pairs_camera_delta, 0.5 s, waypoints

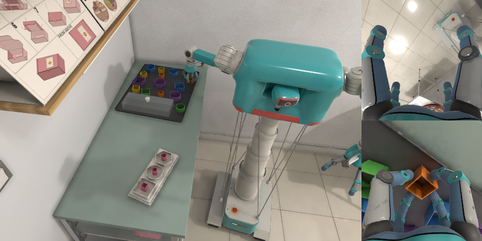R 66 -293 1811, -1 72 69, -42 63 -66, 39, tips 0 -27 122, 26 0 122, 0 26 122, -26 0 123. L 553 175 841, -1 72 70, -96 -21 20, 126, tips 0 73 123, 73 0 123, 0 -73 123, -73 0 123. Base. Camera 1929, 1 -72 -69

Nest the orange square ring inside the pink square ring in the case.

R: position x=-1 y=-40 z=-42 grip=-21 thumb thumb_x=+0 thumb_y=+8 thumb_z=-2 index index_x=-12 index_y=+0 index_z=-4 middle middle_x=+0 middle_y=-12 middle_z=-4 ring ring_x=+13 ring_y=+0 ring_z=-4
